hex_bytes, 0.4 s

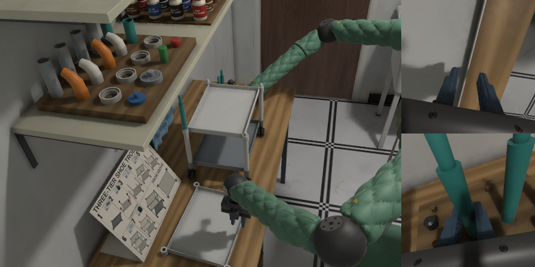R -42 1229 1693, -80 40 44, 49 0 87, 20. L 21 1231 901, 0 100 0, 93 0 -36, 30. Base. Camera 1298, -6 65 76, 100 10 0

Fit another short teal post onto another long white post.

9A97FC7138137FF804FFF800800800800800800BB4800800800
